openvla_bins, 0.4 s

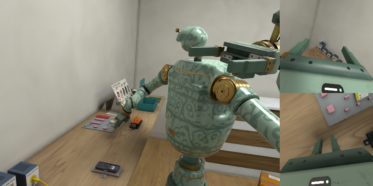R -156 225 1278, -48 77 42, 44 -19 88, 27. L 143 -70 374, -94 9 -32, -33 -40 86, 110. Base. Camera 608, 6 -97 -24

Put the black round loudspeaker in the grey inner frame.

126 116 178 126 184 143 69 128 128 128 128 128 128 255 128 128 128
